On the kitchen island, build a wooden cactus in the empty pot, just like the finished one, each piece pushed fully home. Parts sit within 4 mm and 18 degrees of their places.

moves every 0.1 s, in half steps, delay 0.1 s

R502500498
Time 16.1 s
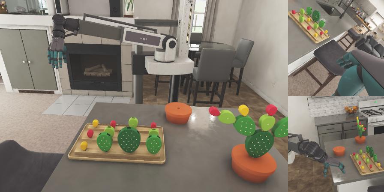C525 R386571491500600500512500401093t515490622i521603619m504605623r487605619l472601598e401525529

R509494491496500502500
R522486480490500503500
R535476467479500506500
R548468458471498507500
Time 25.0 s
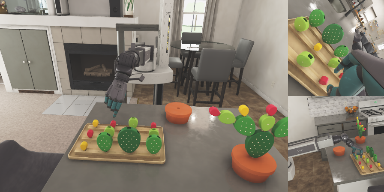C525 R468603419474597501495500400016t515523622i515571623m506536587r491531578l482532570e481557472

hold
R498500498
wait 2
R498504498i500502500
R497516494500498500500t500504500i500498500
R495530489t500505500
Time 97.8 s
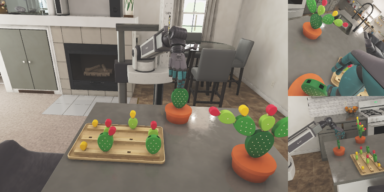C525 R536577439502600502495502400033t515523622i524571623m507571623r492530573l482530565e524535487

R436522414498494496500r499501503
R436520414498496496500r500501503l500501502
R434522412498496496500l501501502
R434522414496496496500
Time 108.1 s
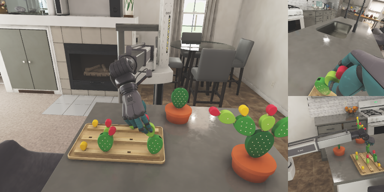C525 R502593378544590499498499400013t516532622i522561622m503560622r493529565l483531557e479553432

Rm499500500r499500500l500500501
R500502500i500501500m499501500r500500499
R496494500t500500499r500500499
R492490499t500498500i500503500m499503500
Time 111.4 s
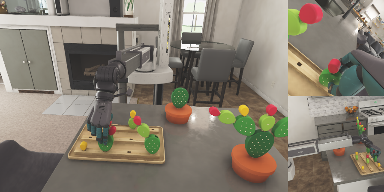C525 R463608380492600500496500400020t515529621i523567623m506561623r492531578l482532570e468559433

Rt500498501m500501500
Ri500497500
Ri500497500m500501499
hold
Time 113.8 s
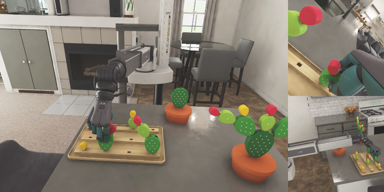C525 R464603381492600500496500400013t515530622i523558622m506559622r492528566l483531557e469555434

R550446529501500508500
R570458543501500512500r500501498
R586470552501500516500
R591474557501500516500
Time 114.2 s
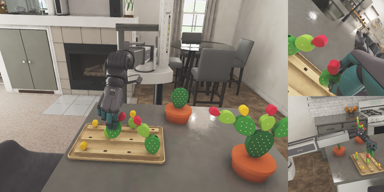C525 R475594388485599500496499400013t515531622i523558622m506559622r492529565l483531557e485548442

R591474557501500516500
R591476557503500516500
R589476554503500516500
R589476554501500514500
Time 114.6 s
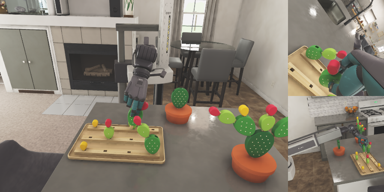C525 R495589401472596500496499400013t515531622i523558622m506559622r492529564l483531557e507544455

R591476557501500514500
R591476557503498516500
R589476554503498516500
R587476554503500516500
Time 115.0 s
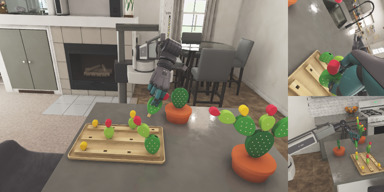C525 R517582415460592500497498400013t515531622i523558622m506559622r492529564l483531557e528541467

R589476556503500514500
R589476554501500514500
R591476555501500516500
R589478554503500516500
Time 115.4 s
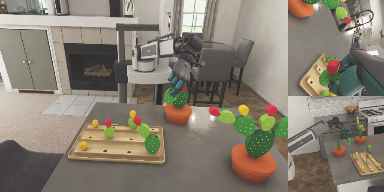C525 R534577426450587500497498400013t515531622i523558622m506559622r492529564l483531557e549539478

R589478554503500514500
R589476554503500514500
R587476554503500516500
R584478552503500516500
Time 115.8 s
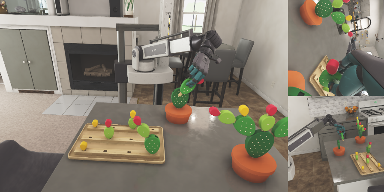C525 R554572439440580500498498400013t515531622i523558622m506559622r492529564l483531557e570536488

R574484547501500512500
R541500532501500508500
R508514517502500504500
R493514505502500502500
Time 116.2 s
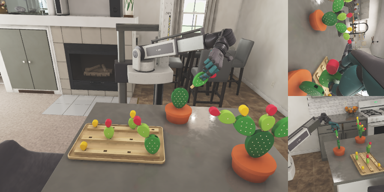C525 R566570448433575500498498400013t515531622i523558622m506559622r492529564l483531557e580538494

R496506500
hold
hold
hold
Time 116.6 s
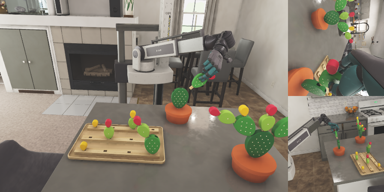C525 R566571448433574500498499400013t515531622i523558622m506559622r492529564l483531557e580538494

hold
R496500498
R496500496
hold
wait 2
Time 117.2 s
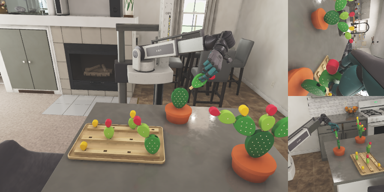C525 R565571448433574500498499400013t515531622i523558622m506559622r492529564l483531557e580538494

R490506497500504498500
R484512497502506496500
R484512497
R490508497500502498500
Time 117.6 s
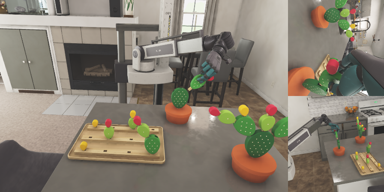C525 R563573448434575503495500400013t515531622i523558622m506559622r492529564l483531557e579539493

R492506497
R494504497
R494504497t501513496i499492498m499494498r499500498
R492504497
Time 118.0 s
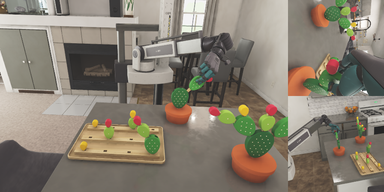C525 R562575448435576503495499400013t514531622i523558622m506559622r492529564l483531557e578540493

R490500499500500498500
R488498499501500494500
R484498499501500492500
R484496499501500492500
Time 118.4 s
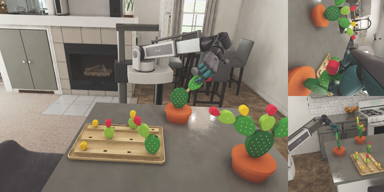C525 R561574448437578503495500400013t514530622i524558622m506559622r492529564l483531557e575539493

hold
hold
hold
R496504496500506504500t504522492i498489496m500490495r500501499l501500501
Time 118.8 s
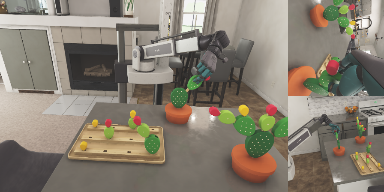C525 R560574448439579503495500400013t514530622i524558622m506559622r492529564l483531557e573538493

R499504494497512508500t505529488i497485495m500487493
R496506496t505529487r500500499
R492508497500504502500t505530487i497484494m499486493
R490512499
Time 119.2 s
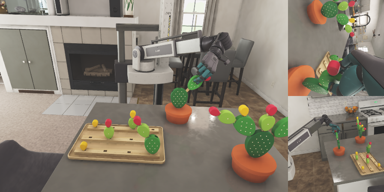C525 R560574447436577506489498401012t514531622i523557622m507558622r492529564l483531557e576540491

R488514497
R486518497500500498500
R488520497500500496500
R490522499500500496500
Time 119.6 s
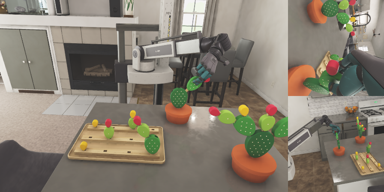C525 R559576447438578506489498401012t514530622i523557622m506558621r492529564l483531557e575541491

R490522499t506531486l501500500
hold
R492512497
R498512498501500506500
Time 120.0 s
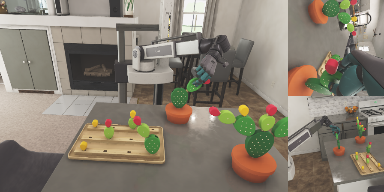C525 R559578447437578506489498401012t514530622i524557622m506558621r492529564l483531556e575542491

R506512497503500514500
R504512496
R500510498500500504500
hold
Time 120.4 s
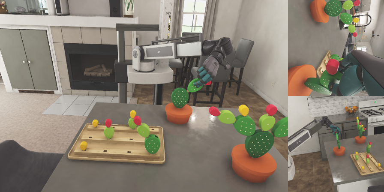C525 R561578447433574506489498401012t514530622i524557622m507558621r492529564l483531556e578544491

hold
R494504499
R488502499501500492500t508534483i497483493m499485493
R484498499499500484500t508535482
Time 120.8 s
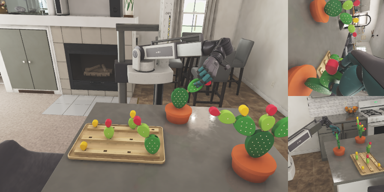C525 R560578447434575506489498401012t514530622i525556622m508558621r492529564l483531556e577544491

R482496500500500482500i495483493
R482498500500500482500m496484492
R486502499
R490506497
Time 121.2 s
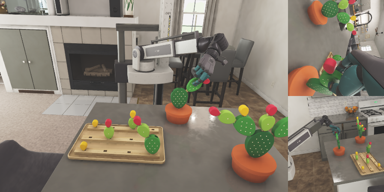C525 R558577448443582505489499401012t516530622i519556621m509557621r492529564l483531556e571540492

R494514497
R496522498
R494522497t504537481i502484494m497487493
R494516497500500500500
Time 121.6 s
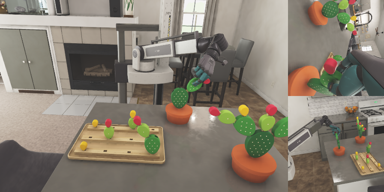C525 R559578447443582505489499401012t515530622i520556621m509556621r492529564l483531556e572541492

R502514498499500506500
R510512499501500512500
R508510499501500510500
R500506498t507536482i494483493m496484493
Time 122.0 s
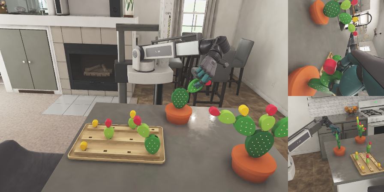C525 R560579447438578505489498401011t514530622i526556621m510558621r492529564l483531556e576544491

hold
hold
hold
Rt508537481i491482492
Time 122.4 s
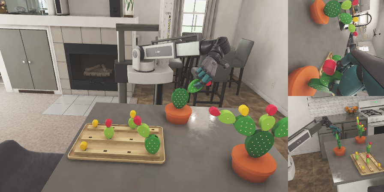C525 R560579447438578505489498401011t514530622i529555621m510558622r492529564l483531556e576544492

hold
hold
Rt509537481i498483493
hold
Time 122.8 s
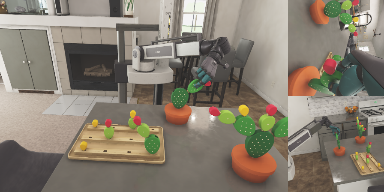C525 R560580447438578505489498401012t515530622i522556621m509557622r492529564l483531556e576544492

hold
Rt508537481i495482492
hold
hold
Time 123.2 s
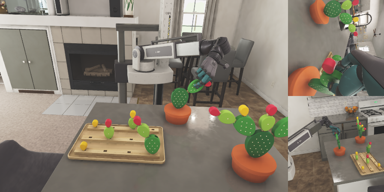C525 R560580447438578505489498401012t516530622i521556621m509557622r492529564l483531556e576544492

Ri499483494
hold
hold
Ri502485495
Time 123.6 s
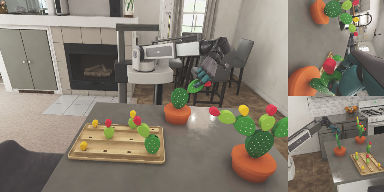C525 R560580447438578505489498401012t516529622i519556621m509556621r492529564l483531556e576544492

hold
hold
Ri497483493
hold
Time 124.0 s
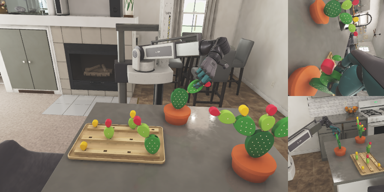C525 R560580447438578505489498401012t516529622i520556621m509557622r492529564l483531556e575544492

hold
Ri501485495
hold
hold
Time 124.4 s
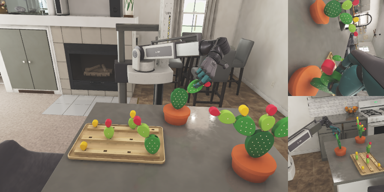C525 R560580447438578505490498401012t516529622i521556621m509557622r492529564l483531556e575544492

hold
hold
hold
hold
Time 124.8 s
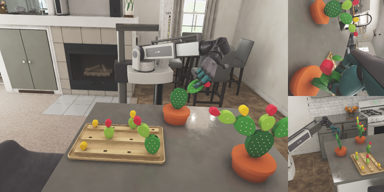C525 R560580447438578505490498401012t516529622i521556621m509557622r492529564l483531556e575544492

hold
hold
hold
hold
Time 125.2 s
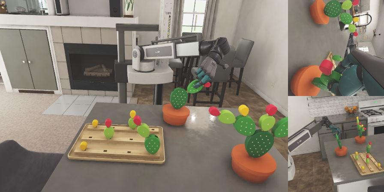C525 R560580447438578505490498401012t516529622i521556621m509557621r492529564l483531556e575544492

hold
hold
hold
hold
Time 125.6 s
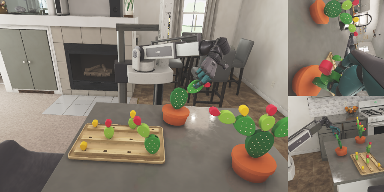C525 R560580447438578505490498401012t516529622i521556621m509557621r492529564l483531556e575544492

hold
hold
hold
hold
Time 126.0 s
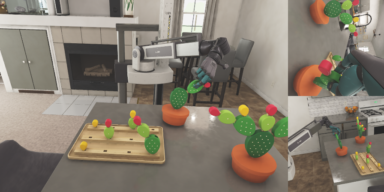C525 R560580447438578505490498401012t516529622i521556621m509557621r492529564l483531556e575544492

hold
hold
Rt506538481m496485491
hold
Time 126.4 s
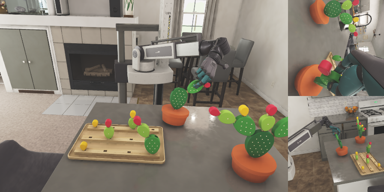C525 R560580447438578505490498401012t516529622i521556621m507557621r492529564l483531556e575544492

hold
Rm501483491
hold
hold
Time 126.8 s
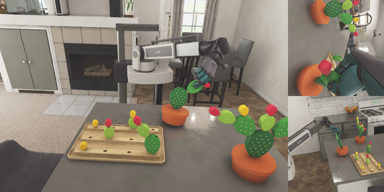C525 R560580447438578505490498401012t517529623i521556621m508556621r492529564l483531556e575544492

Rt504538481m498485492
hold
hold
Rm503482490
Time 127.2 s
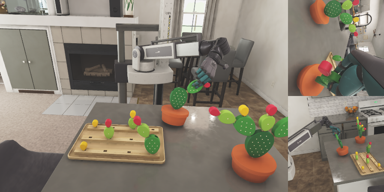C525 R560580447438578505490498401012t516529623i520556621m501556621r492529564l483531556e575545492

hold
hold
Rt503538481m500484491
hold
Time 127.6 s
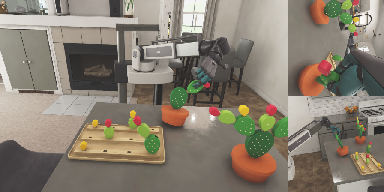C525 R560580447438578505490498401012t516529623i521556621m506556621r492529564l483531556e575544492

hold
hold
Rt502530487i500489496m500488494
R500500500t500511497i500496499m500496498
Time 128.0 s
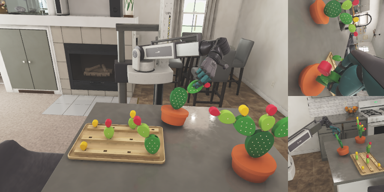C525 R560580447438578505490498401013t516528623i521556621m506557621r492529564l483531556e575545492

R500498500t500499500i499500500m500501500r500501500l500501500
R502496500i499501500r500501500l501500500
R504492500m500499499r500499500l500499500
R506488501t501501499i500501500r500499500l500499500
